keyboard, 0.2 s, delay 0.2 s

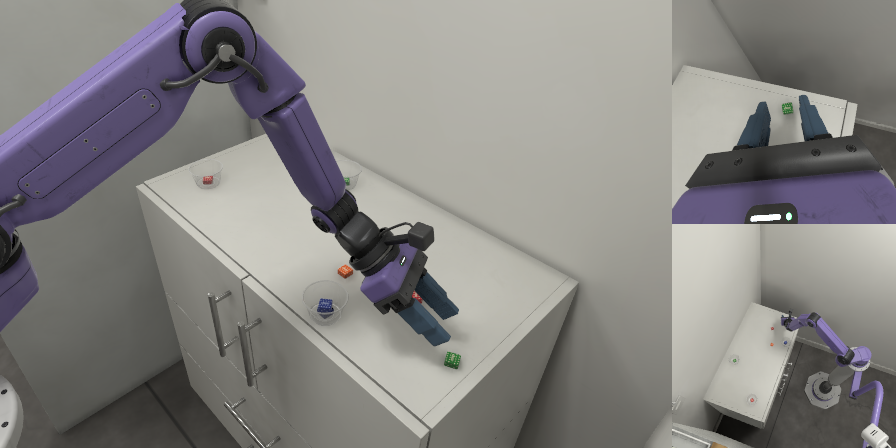R 147 540 484, 68 67 -29, -39 0 -92, 42. Camera 1415, 0 61 79, 100 0 0

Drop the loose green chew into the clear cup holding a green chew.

-
